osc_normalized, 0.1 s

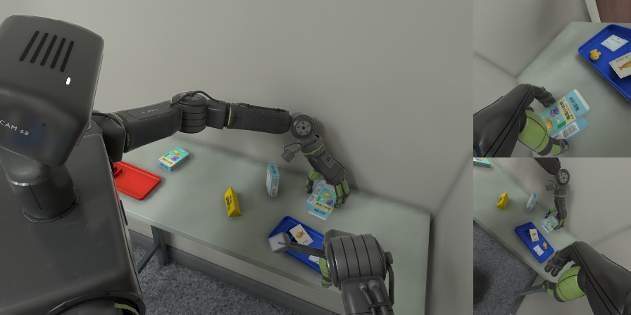R 423 -110 171, 0 -1 -100, 64 77 0, 14, tips 15 33 125, 24 61 126, 6 61 125, -10 40 66, -21 39 60. L 631 180 17, 2 0 -100, -55 84 -1, 70, tips 15 -4 125, 24 -89 125, 6 -89 125, -10 -40 66, -22 -39 59. Base. Camera 119 -391 773, 30 70 -65, 93 -38 1

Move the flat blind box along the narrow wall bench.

[0.000, 0.000, 0.000, 0.000, 0.000, 0.000, 0.72, 0.000, 0.000, 0.000, 0.000, 0.000, 0.000, 0.000, 0.000, 0.000, 0.000, 0.000, 0.000, 0.000, 0.000, 0.000, 0.001, 0.000, -0.007, 0.000, 0.000, 0.000, -0.46, 0.000, 0.000, 0.000, 0.000, 0.000, 0.000, 0.000, 0.000, 0.000, 0.000, 0.000, 0.000, 0.000, 0.000, 0.000, 0.000, 0.000, 0.000]
